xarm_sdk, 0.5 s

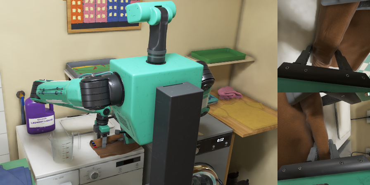R 494 -70 31, 81 13 -57, 57 -1 82, 27. L 496 41 16, 1 3 -100, -100 2 -1, 68. Base. Camera -1005 691 991, 80 -47 -38, -49 -87 5
right.set_servo_cartesian([494.2, -69.7, 30.7, 124.8, -4.6, 95.7])
right.set_gripper_position(209)
left.set_servo_cartesian([495.7, 40.7, 16.3, -179.4, 1.8, -91.1])
left.set_gripper_position(525)
base.move(0.0, 0.0, 0.0)

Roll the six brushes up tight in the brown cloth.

right.set_servo_cartesian([494.2, -69.5, 30.6, 124.8, -4.6, 95.7])
right.set_gripper_position(201)
left.set_servo_cartesian([496.1, 40.7, 16.6, -179.5, 1.8, -91.1])
left.set_gripper_position(475)
